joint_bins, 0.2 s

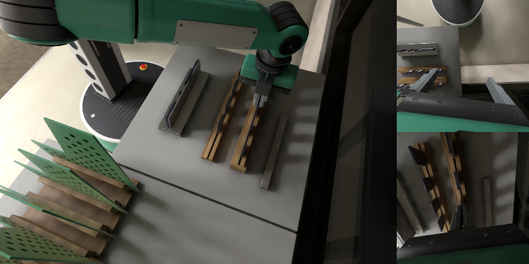R joints 105 14 -119 67 -66 73 -56, 718 -85 98, 0 1 -100, 98 21 0, 3. L joints 97 35 -64 110 -73 115 -99, 482 139 318, 0 0 -100, 0 100 0, 110. Torso joints 505. Camera 808 -466 593, -30 39 -87, 83 56 -3

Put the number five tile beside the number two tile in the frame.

131 129 130 128 130 132 127 0 128 128 128 128 128 128 128 255 128
